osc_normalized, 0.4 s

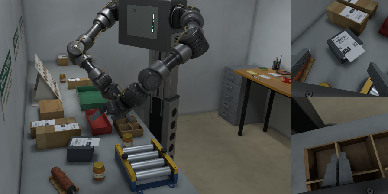R 248 27 853, -49 31 -82, 54 84 0, 2. L 631 195 1043, 12 -74 -66, -96 9 -27, 110. Base. Camera 1436 1001 1570, -75 -55 -35, -60 80 4

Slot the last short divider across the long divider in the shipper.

[0.002, 0.000, -0.035, 0.000, 0.000, 0.000, 1.00, 0.000, 0.000, 0.000, 0.000, 0.000, 0.000, -1.00, 0.000, 0.000, 0.000]
